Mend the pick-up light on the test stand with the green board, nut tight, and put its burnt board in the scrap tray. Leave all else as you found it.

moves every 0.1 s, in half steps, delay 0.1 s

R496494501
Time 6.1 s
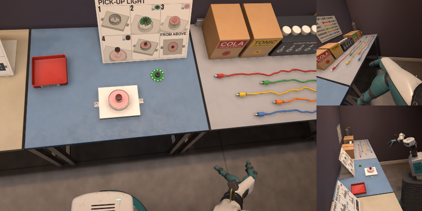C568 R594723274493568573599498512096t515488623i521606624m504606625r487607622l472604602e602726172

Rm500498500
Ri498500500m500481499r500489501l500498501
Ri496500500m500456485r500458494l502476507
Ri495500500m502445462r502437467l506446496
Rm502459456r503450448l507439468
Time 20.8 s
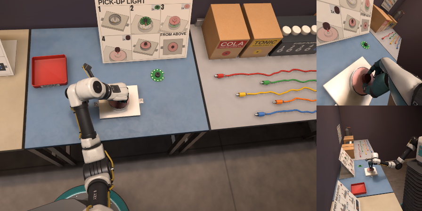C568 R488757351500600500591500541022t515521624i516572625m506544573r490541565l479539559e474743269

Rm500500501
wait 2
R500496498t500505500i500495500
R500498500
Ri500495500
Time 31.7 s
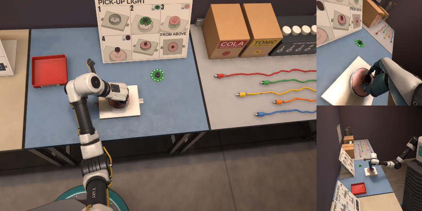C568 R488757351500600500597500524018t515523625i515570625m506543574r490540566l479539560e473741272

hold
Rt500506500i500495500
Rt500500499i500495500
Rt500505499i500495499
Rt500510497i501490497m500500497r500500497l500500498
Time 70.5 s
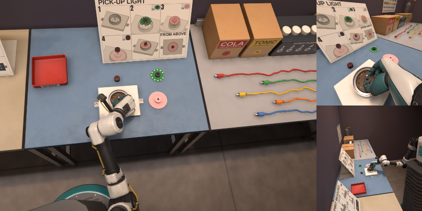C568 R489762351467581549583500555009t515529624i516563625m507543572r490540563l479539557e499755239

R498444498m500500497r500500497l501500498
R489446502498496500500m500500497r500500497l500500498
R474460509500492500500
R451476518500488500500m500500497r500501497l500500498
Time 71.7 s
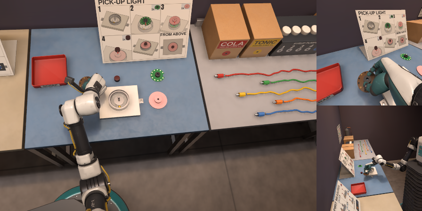C568 R452753365452581533556500583009t515529624i515564625m507544563r490542556l478541551e472750256

R409502534502472500500
R409504536502470500500
R409504536500470500500
R409504536500472500500
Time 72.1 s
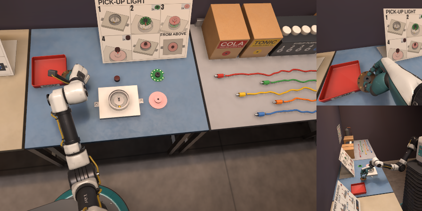C568 R432754373446581521537500593009t515529624i515564625m507544563r490542556l478541551e462744263

R409504536502474500500
R413506533502476500500
R424510529500480500500
R443514521500484500500
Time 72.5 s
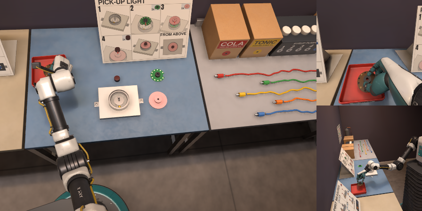C568 R410757381443581509516500599009t515529624i515564625m507544563r490542556l478541551e452731275

R467518511502490502500
R485516505502496502500
R496508501500498500500
R498500500
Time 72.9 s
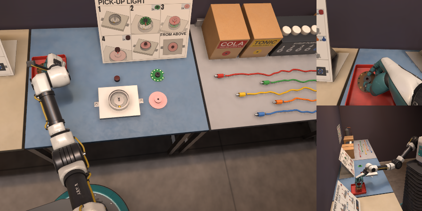C568 R405760383442581506511500599009t515529624i515564625m507544563r490542556l478541551e451728278

hold
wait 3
R499496496
R501496496
R501496496
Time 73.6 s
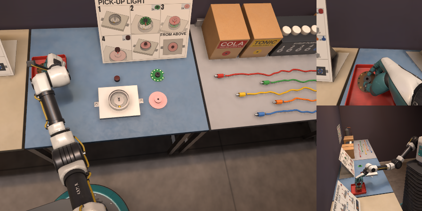C568 R405761384442581506511500599009t515529624i515564625m507544563r490542556l478541551e451727278

hold
hold
R504516501
R507536506
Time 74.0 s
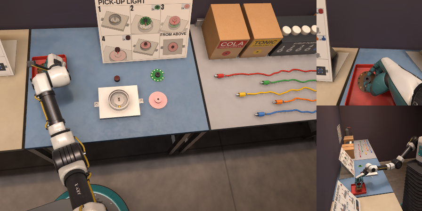C568 R406761384442581506511500599009t515529624i515564625m507544563r490542556l478541551e451727278

R505540503
R500530500
R498518498
hold
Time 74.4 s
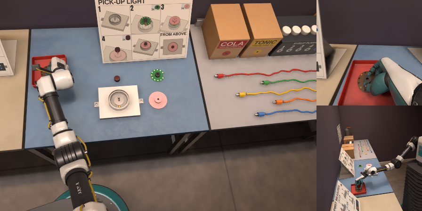C568 R407770385442581506511500599009t515529624i515564625m507544563r490542556l478541551e452727279

R499496496
hold
Rt501508498i501492498r500501500l500501500
R498496498500502500500t500503499i500497499l500501500
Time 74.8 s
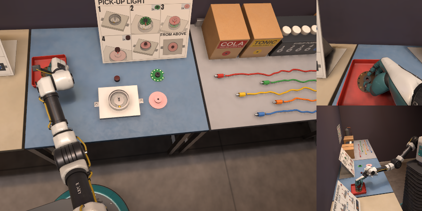C568 R407770384442581506511500599009t515529624i515564625m507544563r490542556l478541551e453727279

R498494498500504500500t500499500i500501500r500499500l500499500
R498486498500504500500t500497500i500503500r500499500l500499500
R499474496500504500500t500495500i500505500
R499464496500506500500t500494500i500507500m500499505r500500503l501498502
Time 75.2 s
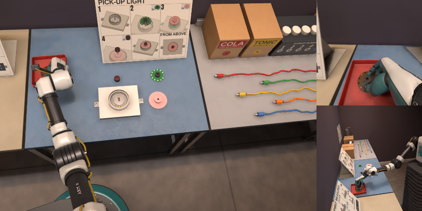C568 R407768385442581507513500599013t515527624i515566625m507544563r490541556l478541551e452727278

R501462496500506498500i500505500m500499507r500499503l501499505
R517462497500506498500m500499507r500499507
R537466498500504500500m499500506l501500503
R566478499500504500500r500500504
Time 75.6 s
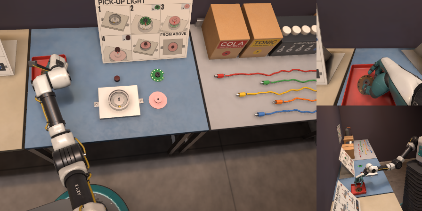C568 R411760384443581510518500598020t515522624i515572625m507543571r490540563l478540556e453729277

R585488502500506500500r500500502l500500502
R598494500500508500500r500500502l500500502
R602496501500508500500m500500501r500500502
R602496501500508500500l501500502
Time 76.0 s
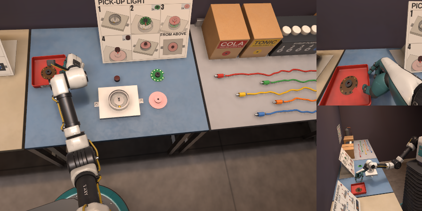C568 R428759385443581513523500597021t515522624i515572625m506543573r490540565l478539558e461734276

R602496501500508500500
R602498499500508500500
R602498499500510500500
R602498501500510500500
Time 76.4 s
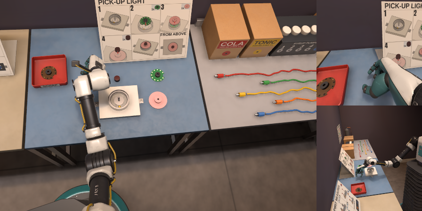C568 R454759386444581517530500595021t515522624i515572625m506543574r490540566l479539560e480739275

R602496501500508500500
R602496501500510500500
R602496499500510500500
R602498499500510498500
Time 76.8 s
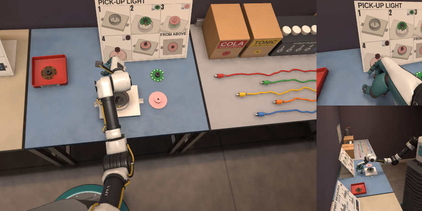C568 R474759387445581521536500593021t515522624i515572625m506543574r490540566l479539560e493739275

R602498501500510498500
R600498501500508500500
R602496501500508500500
R602496499500510500500
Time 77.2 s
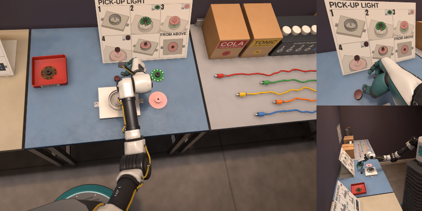C568 R497760388447581524542500591021t515522624i515572625m506543574r490540566l479539560e508736273

R602496499502510500500
R602498499500508498500
R600500501500508498500
R590508500500508500500
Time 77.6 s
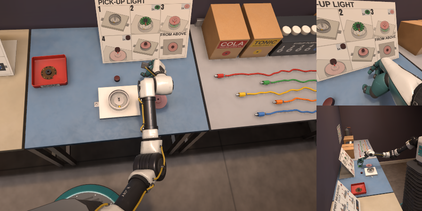C568 R520760389449581528548500588021t515522624i515572625m506543574r490540566l479539560e520730273

R576516500500506500500
R547522498
R519522496500504498500
R505514497
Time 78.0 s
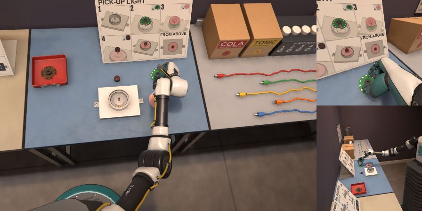C568 R534765389449581529551500586021t515522624i515572625m506543574r490540566l479539560e524724275

R501506496
hold
hold
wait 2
R496496497
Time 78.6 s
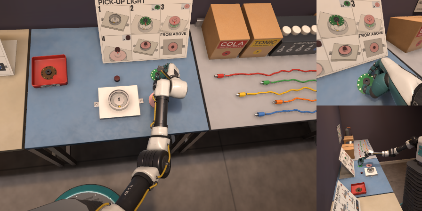C568 R534767389450581530552500585021t515522624i515572625m506543574r490540566l479539560e523725275

hold
R497494495
R497494495
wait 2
R496498497
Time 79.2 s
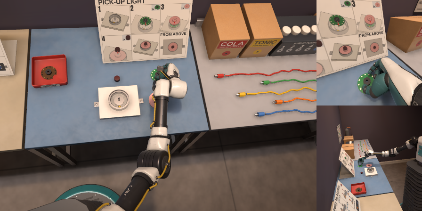C568 R534767389450582530552500585021t515522624i515572625m506543574r490540566l479539560e523725275

R496502497
R496504497
R496504497
R496506497
